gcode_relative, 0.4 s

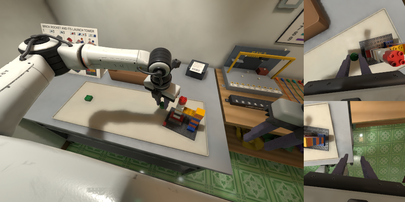R 338 -289 144, 0 0 -100, -23 -97 0, 48. L 457 46 81, 20 -7 -98, -33 -94 0, 30. Base. Head 14 52. Camera 143 19 500, 60 15 -78, 25 -97 0

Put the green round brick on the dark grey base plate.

T2 G91 G1 X-92.0 Y-35.3 Z15.6 A0.1 B0.3 C2.6 S0.0
